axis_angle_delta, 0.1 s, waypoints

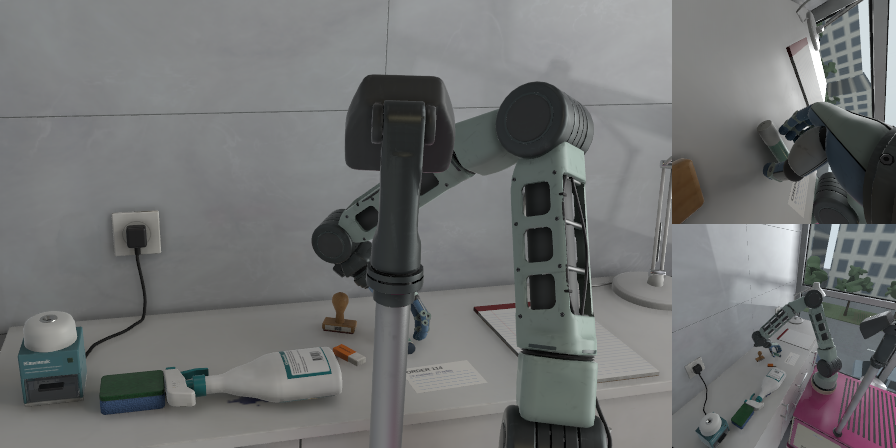R 643 11 815, -43 0 -90, 1 -100 0, 44, tips 13 11 105, 18 67 105, 3 68 105, -10 69 102, -23 70 91. Camera -467 427 1441, 91 -24 -33, -24 -97 2

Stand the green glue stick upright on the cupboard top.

position: 0.0 0.1 0.0; gripper: 3.4; thumb: 0.0 0.8 0.0; index: 0.0 -0.8 0.0; middle: 0.0 -0.8 0.0; ring: 0.0 -0.8 0.0; little: 0.0 -0.9 0.0
